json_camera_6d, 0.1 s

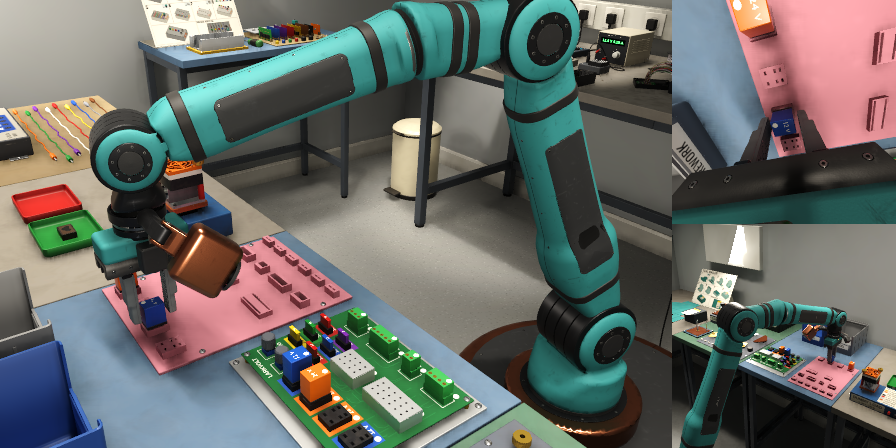R -247 112 838, 0 89 45, 82 -26 51, 38. Camera 512, 0 -89 -45
{"arm": {"position": [-0.247, 0.112, 0.838], "rotation": [-0.576, -0.369, 0.729, 0.817, -0.259, 0.515], "gripper": 0.038}}

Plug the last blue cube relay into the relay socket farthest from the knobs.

{"arm": {"position": [-0.247, 0.113, 0.838], "rotation": [-0.575, -0.370, 0.730, 0.818, -0.258, 0.514], "gripper": 0.000}}
